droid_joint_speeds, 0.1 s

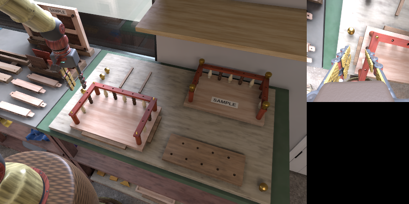R joints 0 7 37 99 0 37 0, 526 2 950, 0 0 -100, 1 -100 0, 42. Torso joints 252. Camera -93 -439 1623, 62 11 -77, 11 -99 -5

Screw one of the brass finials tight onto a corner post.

[-0.11, 0.39, -0.04, -0.38, 0.01, 0.03, -0.50, 0.68, 0.000]
